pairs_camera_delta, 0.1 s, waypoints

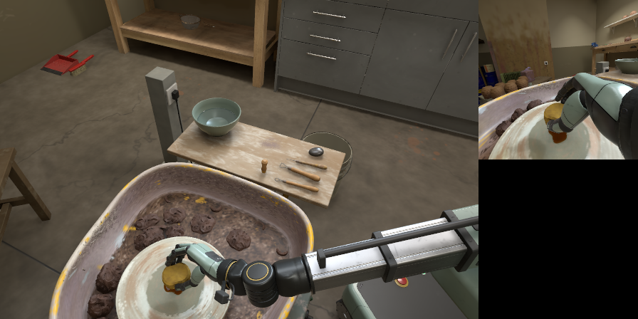R -157 279 781, -73 55 40, -41 -83 38, 45, tips 15 16 125, 21 76 125, 4 77 125, -13 72 122. Camera 794, 0 -71 -70

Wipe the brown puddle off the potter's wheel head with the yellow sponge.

position x=-14 y=+30 z=+28 rotation rx=-0.1 ry=+0.1 rz=+0.3 grip=-15 thumb thumb_x=-1 thumb_y=+4 thumb_z=+0 index index_x=+0 index_y=+0 index_z=+0 middle middle_x=+0 middle_y=-2 middle_z=-1 ring ring_x=+0 ring_y=-2 ring_z=+0
